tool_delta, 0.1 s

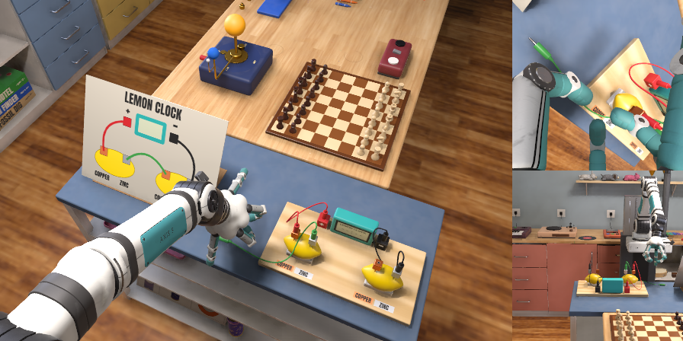R -31 865 516, 32 88 35, 88 -15 -44, 28, tips 0 -22 133, 111 -36 131, 13 18 133, -13 18 132, -113 -37 129. Base. Camera 1008, 0 79 61, 100 0 0

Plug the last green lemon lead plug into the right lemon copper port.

R499484499499485539500t500500500i502499498m500500500r500500500l499500499 B500500500
